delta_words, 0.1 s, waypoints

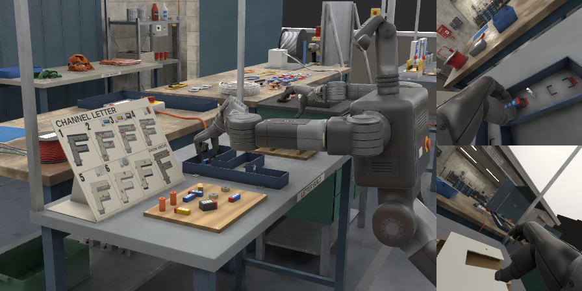R 289 407 2157, -42 77 48, -51 -64 58, 86, tips 15 -4 124, 21 98 125, 4 97 125, -12 98 122, -28 98 106. L -38 550 1893, 0 100 2, 93 0 -37, 3, tips 15 -35 123, 16 -61 125, 6 -45 62, -10 -43 56, -22 -42 51. Base. Camera 566, 0 25 97, 100 -1 0

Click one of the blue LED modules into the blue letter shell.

R left 1 down 1 tipaway 0 close 1t500500500i500500500m500500500r500500500l500500500 L down 9 near 1 tipaway 0 close 3t502487496i502512496m500500500r500501500l501501501 B500500500
